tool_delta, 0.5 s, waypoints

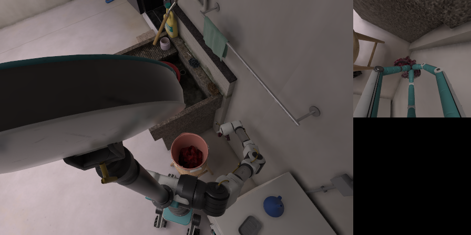R 249 1632 642, 7 93 35, 92 -19 33, 3, tips 0 -11 196, 8 2 199, -4 -1 199. Base. Camera 2230, -8 90 42, 100 9 0

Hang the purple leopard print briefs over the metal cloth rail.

R528513427496506502565t500532485i449474466m548475465 B500500500
